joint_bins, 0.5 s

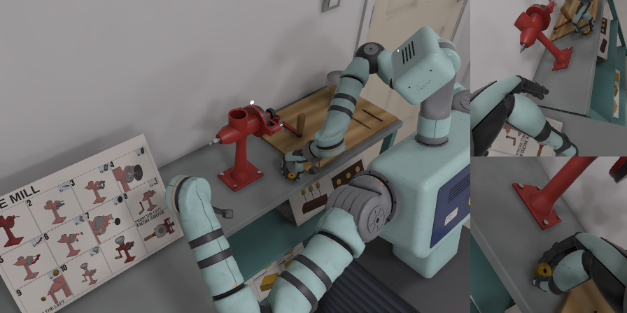R joints 111 25 -101 118 -157 87 -90, 405 65 833, -1 0 -100, 97 25 -1, 17, tips 13 22 105, 20 51 105, 5 52 105. L joints -11 67 54 119 140 -113 13, 336 446 984, 0 0 -100, -77 64 0, 81, tips 13 10 103, 18 -89 104, 3 -89 105. Torso joints 180. Base. Camera -236 818 1779, 58 -47 -67, -63 -77 0

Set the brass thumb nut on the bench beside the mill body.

128 128 128 128 128 128 128 91 127 113 131 129 140 130 128 137 130 128 128 128 128 128 128 128 255 128 128 128 128 128 128 128 128 128 128 128 128 128
